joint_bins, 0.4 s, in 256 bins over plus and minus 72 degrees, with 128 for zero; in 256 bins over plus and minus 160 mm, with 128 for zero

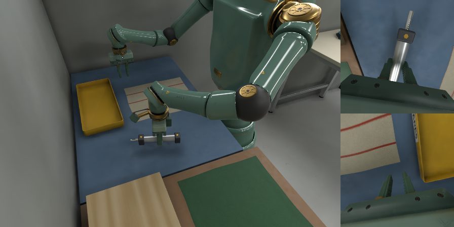R joints 41 18 -17 79 81 -140 -23, 531 -275 72, 0 2 -100, 100 0 0, 27. L joints 74 35 -92 89 98 -90 67, 488 187 48, 0 0 -100, -28 -96 -1, 28. Torso joints 359. Base. Camera 638 726 683, -25 -70 -67, -94 34 -1

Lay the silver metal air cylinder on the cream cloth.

128 128 128 128 128 128 128 63 130 109 127 131 130 119 107 3 128 128 128 128
